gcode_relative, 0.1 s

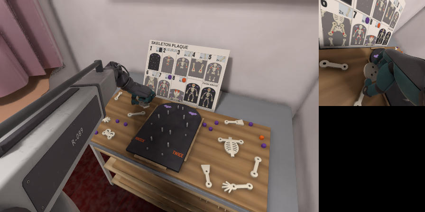R 574 403 825, 0 0 -100, 83 -55 0, 26, tips 16 16 107, 16 80 107, 6 34 77, -8 29 69, -17 31 62. Base. Camera 194 -149 1382, 49 57 -66, 72 -69 -6

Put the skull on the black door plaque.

G91 G1 X16.7 Y-19.5 Z0.0 A0.0 B0.1 C-7.1 S11.4
